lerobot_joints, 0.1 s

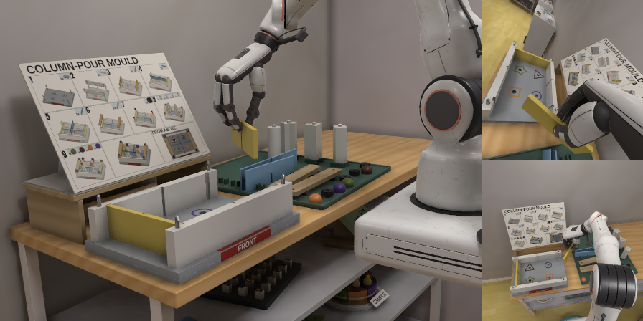R joints 18 13 103 21 72 -118, 589 -39 206, 0 -2 -100, 50 86 -2, 6, tips 22 53 176, 30 82 178, 5 79 178, -18 76 172, -39 78 155. Torso joints 572. Base. Camera -218 1007 426, 60 -77 -23, -79 -61 -4
{"j1.pos": 18.5, "j2.pos": 13.2, "j3.pos": 103.3, "j4.pos": 20.7, "j5.pos": 72.2, "j6.pos": -118.0, "grip.pos": 5, "thumb_x.pos": 21.9, "thumb_y.pos": 52.7, "thumb_z.pos": 176.2, "index_x.pos": 29.5, "index_y.pos": 81.7, "index_z.pos": 177.8, "middle_x.pos": 5.4, "middle_y.pos": 79.2, "middle_z.pos": 177.7, "ring_x.pos": -17.5, "ring_y.pos": 76.3, "ring_z.pos": 172.4, "little_x.pos": -39.4, "little_y.pos": 78.3, "little_z.pos": 154.6, "t1.pos": 572.3, "forward.pos": 0.0, "left.pos": 0.0, "turn_left.pos": 0.0}

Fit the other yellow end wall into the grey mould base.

{"j1.pos": 16.1, "j2.pos": 13.0, "j3.pos": 103.2, "j4.pos": 17.8, "j5.pos": 78.3, "j6.pos": -125.0, "grip.pos": 0, "thumb_x.pos": 21.9, "thumb_y.pos": 69.6, "thumb_z.pos": 170.3, "index_x.pos": 28.9, "index_y.pos": 71.7, "index_z.pos": 174.5, "middle_x.pos": 5.8, "middle_y.pos": 74.1, "middle_z.pos": 175.6, "ring_x.pos": -17.1, "ring_y.pos": 73.8, "ring_z.pos": 171.5, "little_x.pos": -39.2, "little_y.pos": 79.0, "little_z.pos": 154.6, "t1.pos": 572.4, "forward.pos": 0.2, "left.pos": 0.2, "turn_left.pos": 0.0}
